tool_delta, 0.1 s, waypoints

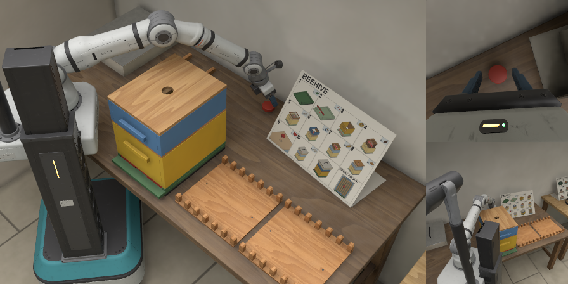R 226 1497 1631, 35 92 18, 45 1 -89, 68. Base. Camera 1552, 0 73 68, 100 0 0

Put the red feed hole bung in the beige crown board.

R500500500500500500500 B500500501
